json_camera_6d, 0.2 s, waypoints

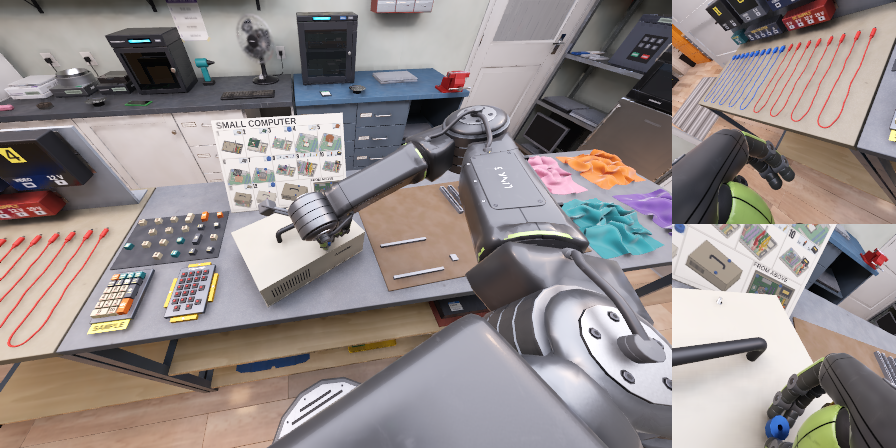R -22 43 579, -1 67 74, 30 -70 64, 13, tips 14 29 124, 24 57 125, 6 57 125, -10 40 60, -21 39 55. L -565 244 254, 0 67 74, 89 34 -30, 39, tips 15 -20 124, 23 -74 126, 6 -74 125, -10 -40 66, -21 -39 60. Base. Head -28 48. Camera 571, 0 -67 -74
{"right": {"position": [-0.022, 0.043, 0.579], "rotation": [-0.954, -0.228, 0.197, 0.301, -0.703, 0.644], "gripper": 0.013, "thumb": [0.014, 0.029, 0.124], "index": [0.024, 0.057, 0.125], "middle": [0.006, 0.057, 0.125], "ring": [-0.010, 0.040, 0.060], "little": [-0.021, 0.039, 0.055]}, "left": {"position": [-0.565, 0.244, 0.254], "rotation": [0.456, -0.659, 0.598, 0.890, 0.340, -0.304], "gripper": 0.039, "thumb": [0.015, -0.020, 0.124], "index": [0.023, -0.074, 0.126], "middle": [0.006, -0.074, 0.125], "ring": [-0.010, -0.040, 0.066], "little": [-0.021, -0.039, 0.060]}, "base": [0.000, 0.000, 0.000], "head": [-0.487, 0.837]}

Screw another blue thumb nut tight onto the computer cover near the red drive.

{"right": {"position": [-0.022, 0.043, 0.579], "rotation": [-0.725, -0.510, 0.463, 0.689, -0.537, 0.487], "gripper": 0.000, "thumb": [0.017, 0.046, 0.119], "index": [0.022, 0.049, 0.122], "middle": [0.006, 0.049, 0.121], "ring": [-0.010, 0.041, 0.057], "little": [-0.021, 0.040, 0.053]}, "left": {"position": [-0.566, 0.244, 0.254], "rotation": [0.457, -0.660, 0.597, 0.890, 0.341, -0.303], "gripper": 0.039, "thumb": [0.015, -0.020, 0.124], "index": [0.023, -0.074, 0.125], "middle": [0.006, -0.075, 0.125], "ring": [-0.010, -0.041, 0.065], "little": [-0.021, -0.039, 0.059]}, "base": [0.000, 0.000, 0.000], "head": [-0.487, 0.837]}
